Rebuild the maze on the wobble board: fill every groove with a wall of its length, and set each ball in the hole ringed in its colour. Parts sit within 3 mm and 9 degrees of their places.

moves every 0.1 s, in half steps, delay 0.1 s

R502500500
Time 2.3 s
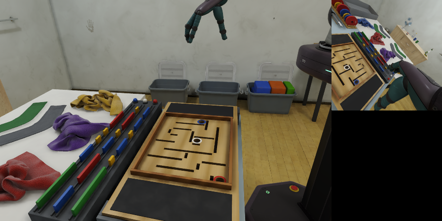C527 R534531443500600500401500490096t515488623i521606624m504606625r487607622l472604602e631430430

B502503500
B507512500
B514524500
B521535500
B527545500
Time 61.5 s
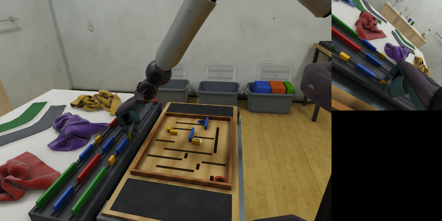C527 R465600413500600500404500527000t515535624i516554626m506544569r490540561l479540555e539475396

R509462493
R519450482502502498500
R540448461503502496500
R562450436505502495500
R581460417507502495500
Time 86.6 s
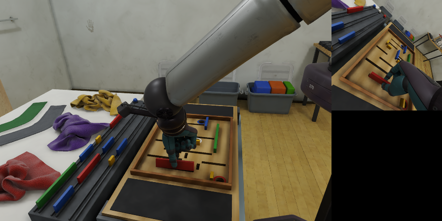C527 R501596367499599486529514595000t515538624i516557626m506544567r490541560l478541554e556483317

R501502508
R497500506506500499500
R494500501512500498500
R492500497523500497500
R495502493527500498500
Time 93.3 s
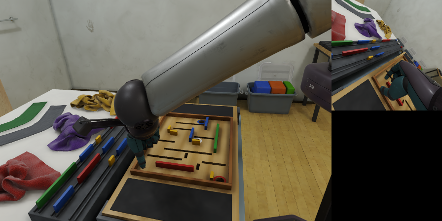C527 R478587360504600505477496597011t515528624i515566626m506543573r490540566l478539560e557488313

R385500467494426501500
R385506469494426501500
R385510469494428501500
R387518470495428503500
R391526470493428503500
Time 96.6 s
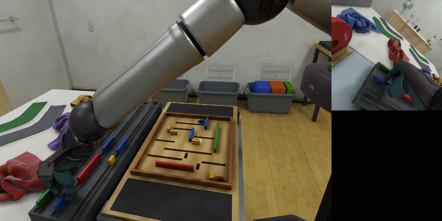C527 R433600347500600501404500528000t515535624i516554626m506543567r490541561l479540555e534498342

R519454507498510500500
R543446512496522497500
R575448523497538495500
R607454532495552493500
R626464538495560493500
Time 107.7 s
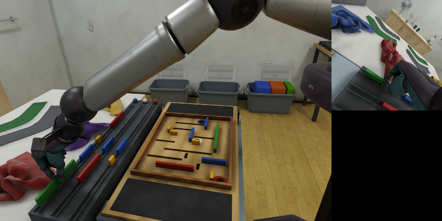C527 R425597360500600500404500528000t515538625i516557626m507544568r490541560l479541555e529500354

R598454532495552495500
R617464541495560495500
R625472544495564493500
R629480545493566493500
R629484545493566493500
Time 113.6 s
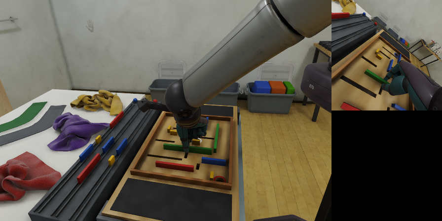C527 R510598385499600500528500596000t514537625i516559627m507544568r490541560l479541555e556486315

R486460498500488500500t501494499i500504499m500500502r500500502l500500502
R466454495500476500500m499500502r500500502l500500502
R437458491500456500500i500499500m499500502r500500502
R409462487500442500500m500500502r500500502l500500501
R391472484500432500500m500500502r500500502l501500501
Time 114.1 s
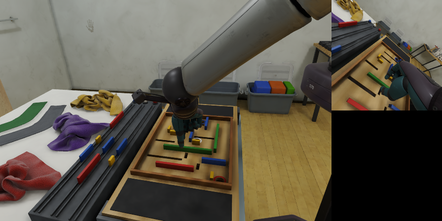C527 R506590384499600500516500599013t515528624i515566625m506544571r490541563l478540558e558481316

R385480481500430500500m500500502
R383488481500428500500t500501500r500499501
R382494481500428502500r500499501l500499501
R382498481500428502500m500500501
R381502483500428502500
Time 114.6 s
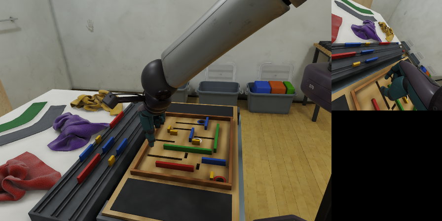C527 R482586380500600500466500594012t515528624i515566626m506544573r490540566l479540559e554479322

R383506481500428500500
R383512483500428502500
R383520481500428502500
R389526482498428502500
R405534484498432500500
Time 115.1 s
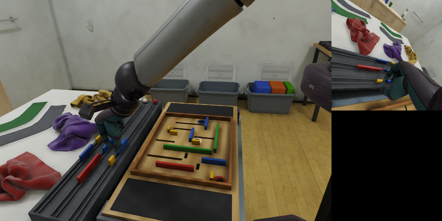C527 R459588376500600500427500568012t515528624i515566625m506544574r490540566l478539559e543479338

R426536491498440500500
R454532495498456502500
R476524499498470502500
hold
R500506500
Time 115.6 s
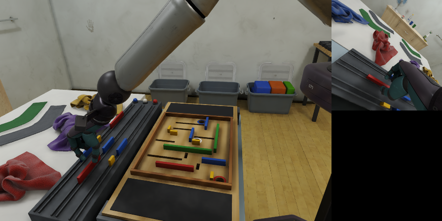C527 R441595374501600500404500530012t515528624i515566625m506544574r490540566l478539559e533483359

hold
hold
hold
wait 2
R502512500t500504500i500495500
R502524498
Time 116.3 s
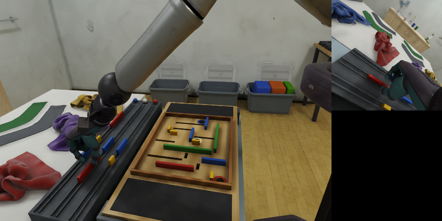C527 R441596373500600500404500527012t515528624i515566625m506544574r490540566l478539559e533484361

R502528498502500502500t500504500i501494500
R502520498t500504500i501494500
R502510500i501494500
R502504502500500500500t500504500i501494500
Rt500504500i501494500
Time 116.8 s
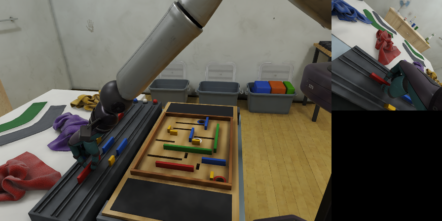C527 R441600373499600500404499527001t515534624i516557626m506544574r490540566l478539559e532487360

Rt500501500i500497499
Rt500504498i500494497m500500498r500500498l501500499
Rm500500497r500500497l501500497
Rt500507498i501493498m500500497r500500497
Rm500500497r500500497l500500497
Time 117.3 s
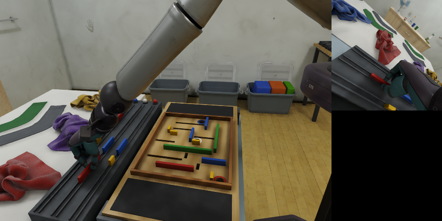C527 R441600373500600500404500527000t515535624i516555625m506544572r490540564l479539558e532487360

Rm500500497l500501498
Rm500500497r500501498
hold
hold
R502486500
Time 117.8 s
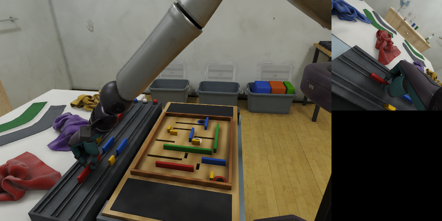C527 R441600373500600500404500527000t515536624i516555626m506544568r490541561l479540555e532487360

R504472501500502500500
R510456503498512500500
R521452505496526497500
R541450508495544495500
R563454511495558493500
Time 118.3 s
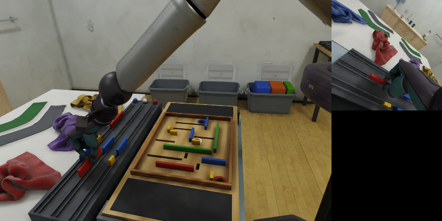C527 R443594373500600499406501535000t515536624i516555626m506544568r490541561l479540555e534483358

R579460515495568493500
R589468517493572493500e541476423
R592476517493574493500e538482435
R594484520493574493500
R594490520493574493500
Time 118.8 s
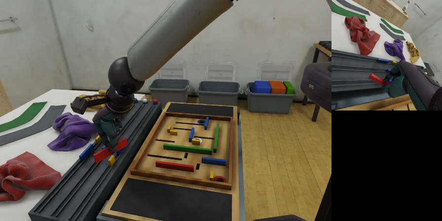C527 R459587376503600493434508575000t515536624i516555626m506544568r490541561l479540555e542477342

R596494520493574493500
R596496520493574491500
R596500520493574491500t502506499r500501499l500500499
R596504520493574491500
R594510518493572493500
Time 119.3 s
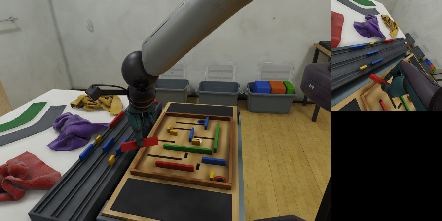C527 R479586379502599486482515597000t515536624i516555626m506544568r490541560l478540554e548475333

R583512516493568493500
R569516514493562493500
R545516511495546493500
R527514508497530495500
R512508504498514498500
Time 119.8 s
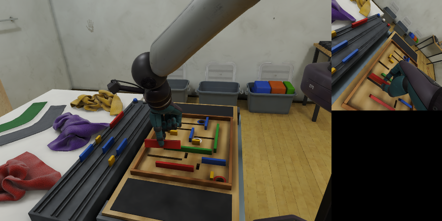C527 R494589382499598481526519595000t515536625i516555626m506544568r490541560l478540554e549475332

hold
hold
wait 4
R501518496491498505500
R501534492485498508500
R501538492
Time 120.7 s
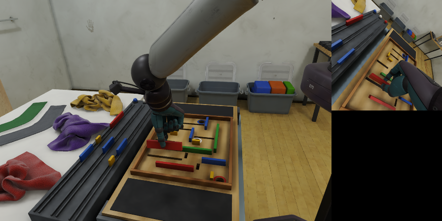C527 R494590382499598480530520593000t515536625i516555626m506544568r490541560l478540554e548476333

R503530496
R504516501
R503510505
R503504508
R501502510
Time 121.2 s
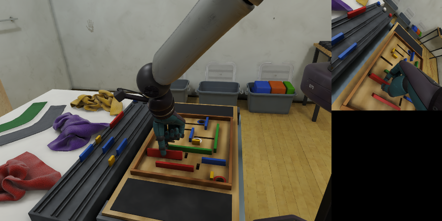C527 R494596380496596474529526592000t515536625i516555626m506544568r490541560l478540554e546477335

R497500506504500499500
R494500501512500498500
R493500495521498497500
R495500493527498498500
R497502492528498500500
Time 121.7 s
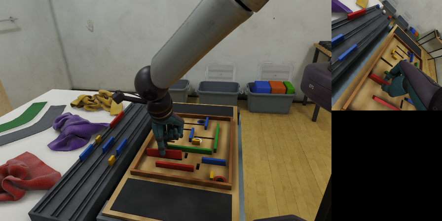C527 R494597381497598479529521593000t515536625i516555626m506544568r490541560l478540554e546480332

R499504492528500500500
R501506494520500501500
R502504498
R502504500
hold
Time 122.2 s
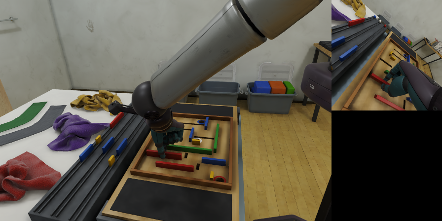C527 R493598380498600496528504596000t515536625i516555626m506544568r490541560l478540554e549488322

hold
hold
hold
hold
hold
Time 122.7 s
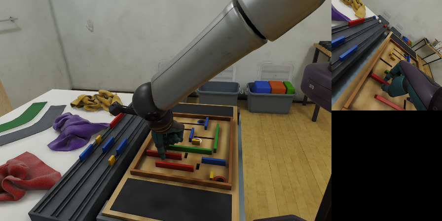C527 R493598380498600496528504596000t515536625i516555626m506544568r490541560l478540554e549488322

R502498502t500503499i500497499
R502496502t499500500i500501500
R502494502t500498500i500502500
R502492502t500496500i499504500
R502482502t501490499i499511499m500500502r500500502l500500501
R500470502500498500500t500493500i499509500l500500502
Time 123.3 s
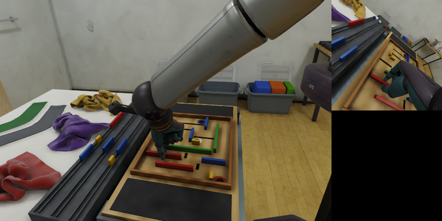C527 R493598380498600496528504596004t515533625i516558626m506544568r490541560l478540554e549488322

R489458505500488500500t500497500m500500502r500500503l500500503
R475454506500476500500i500501500m500500502l500500502
R448458513502456500500m500500502r500500502l500500502
R423464515502442500500m500500502r500500502
R406472519502432500500m500500502
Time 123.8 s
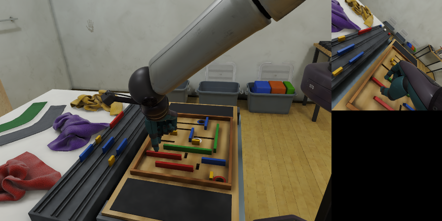C527 R488590381499600496512504599012t515528624i515565626m506544571r490541564l478540558e551483323

R398478520502430502500m500500502r500499501l501500501
R396486521502428502500r500499501
R396492521502428502500m500500501
R396498519502428502500l500499501
R396502519502428502500
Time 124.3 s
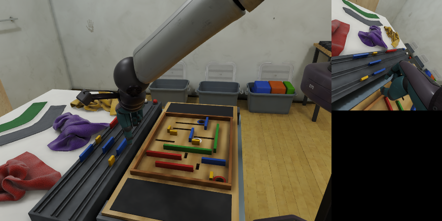C527 R466586385500600497462503592012t515528624i515566626m507544574r490540566l479540559e545481332

R396508519502428502500
R396512519502426502500
R398520520500426502500
R402528518500428502500
R419534519500432502500
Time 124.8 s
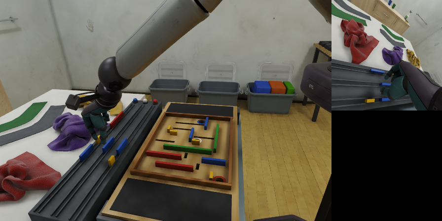C527 R444589388501600499420501560012t515528624i515566626m507544574r490540566l478539560e536482352

R437536513499440504500
R462532511499454504500
R481522505499472504500
R494512501500486502500
hold
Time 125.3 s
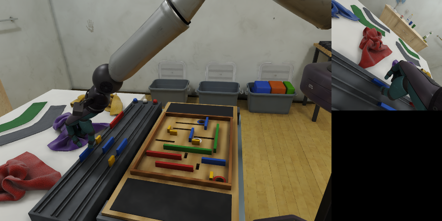C527 R433595391500600500404500528012t515528624i515566626m507544574r490540566l478539560e530489375

hold
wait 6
R504500499
hold
hold
hold
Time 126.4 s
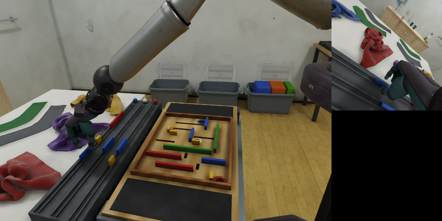C527 R433596391500600500404500527012t515528624i515566626m507544574r490540566l478539560e530489377

R502510500t500505500i500494500
R504522501
R504526501t500505500i500494500
R502520500t500505500i501494500
Rt500505500i501494500
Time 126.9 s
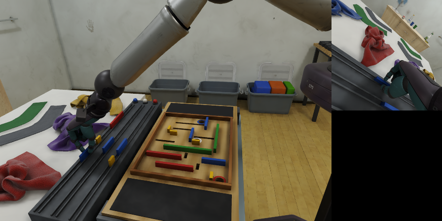C527 R434599391500600500404500527004t515533625i516559626m507544574r490540566l478539560e529491376

Rt500505500i501494500
Rt500502500i500497500
Rt501505498i501493497m500500499r500500499l501500499
Ri501493497m500500497r500500497l501500497
Ri501495498
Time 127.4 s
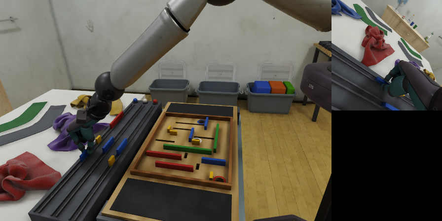C527 R433600391500600500404500527000t515535625i516554626m507544573r490540565l479539559e529492376

Rt500506498m500500497r500500497l500500497
Rm500500497r500501498
Ri500497498m500500497r500501498l500501498
hold
hold
R504486499
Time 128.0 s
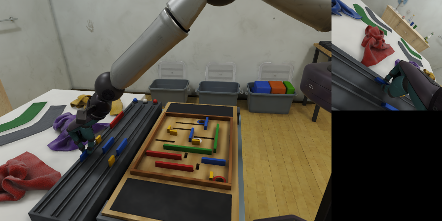C527 R433600391500600500404500527000t515534625i516553626m507544568r490541561l479540555e529492376

R508472501
R522456503498510498500
R544448506497522495500
R573448511497538495500
R603456515495552493500
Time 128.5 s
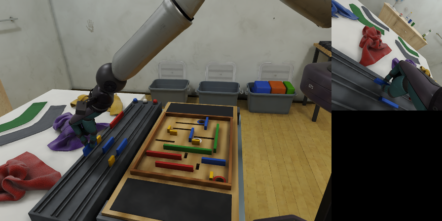C527 R438593391501600499406501534000t515534625i516553626m507544568r490541561l479540555e531486374

R624464520495560493500
R634472523495564493500
R636478526495566493500
R638484526495566491500
R638488524495566491500
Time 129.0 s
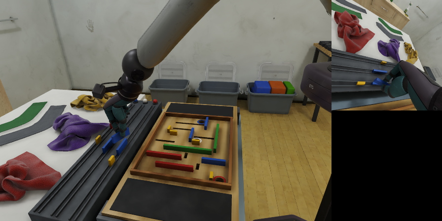C527 R463587395504600493429507570000t515534625i516553626m507544568r490541561l479540555e540473356

R638492524495566491500
R638496522495566491500t502507498r500500499
R640498524495566491500
R640500522495564491500e528482472
R638502524495564491500
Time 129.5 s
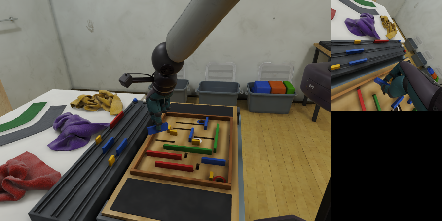C527 R492586399504599487470514594000t515534625i516552626m507544568r490541560l479540554e548467343

R638506524495564491500
R636510524493564493500
R622514520495560493500
R601516517495554493500
R569516512497540493500
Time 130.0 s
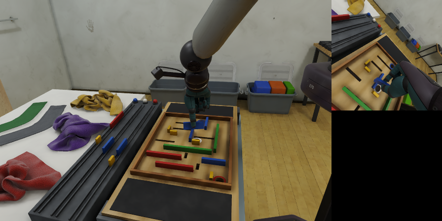C527 R520588403502598481515518597000t515534625i516552626m507544568r490541560l479540554e552464340

R541512508497526495500
R520508505498514498500
hold
hold
hold
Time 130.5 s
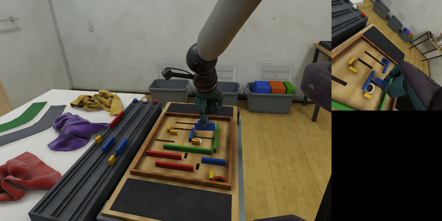C527 R527590404501598480531519593000t515534625i516552626m507544568r490541560l479540554e551465341

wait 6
R500500502
hold
hold
hold
R500516498498498500500
R499532494496498501500
R501538494
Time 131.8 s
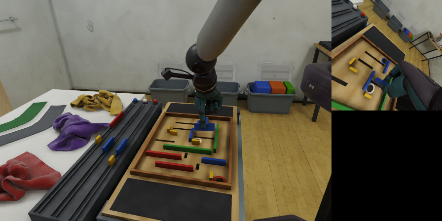C527 R526590404501598480531519593000t515534625i516552626m507544568r490541560l479540554e550466341

R503530496
R504516503
R503508505
R501504506
R501502506502500500500
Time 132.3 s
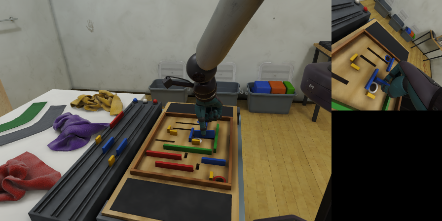C527 R526596403501598478530521593000t515534625i516553626m507544568r490541560l479540554e547469343

R497502504506500499500
R496500501514500498500
R494502497522498499500i500499499
R495502493528498502500
R497502490530498502500
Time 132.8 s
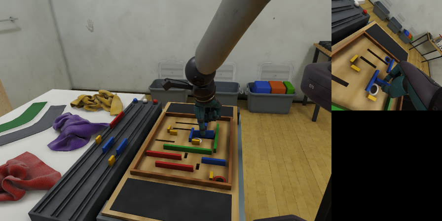C527 R526597404502599484530514594000t515534624i516552626m507544568r490541560l479540554e547473337

R499504490528500504500
R501506492520500503500
R503510496
R504506501504500501500
hold
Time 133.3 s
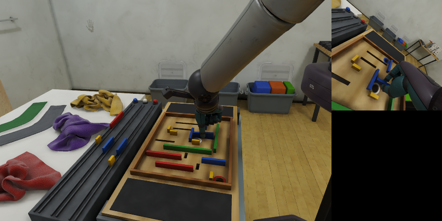C527 R525598402500600501529499596000t515534624i516553626m507544568r490541560l479540554e551483322

R502500502
hold
hold
hold
hold
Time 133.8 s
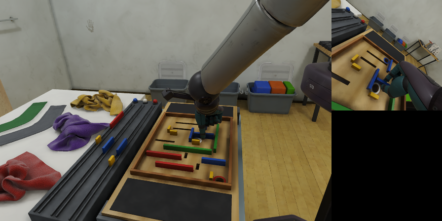C527 R526598402500600502529498596000t515534624i516553626m507544568r490541560l479540554e551483322

R502498502t501504499i500499500
Rt500501500i500501500
R502496502t500498500i500502500
R502492502t500495500i499504500
R502482502t500490500i497517501m500500502r500500502l500500501
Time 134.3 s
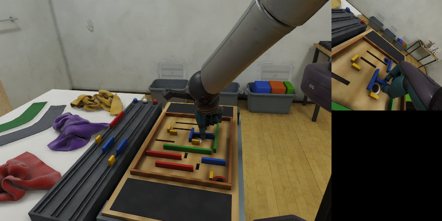C527 R526598402500600502529498596002t515532625i517553626m507544568r490541560l479540554e552483322

R500470502500498500500t500490499i498519499m500500504r500499503l500499502
R484460502500488500500t500497500i499511499m500500505r500499504l500498503
R462454499500474500500t500503500i500501499m500500502
R428456498500456500500t500505500m500500502r500500502l500500502
R399464498498442500500r500500502
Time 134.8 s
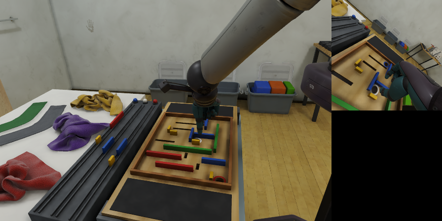C527 R522591402500600502521498598015t515526625i515568626m507544572r491540564l478538557e554479322

R381474497498432500500l501500501
R373482498498428500500i500499500m499500501l501500501
R369488495500428500500
R369492495500428502500m500500501
R369498495498428502500
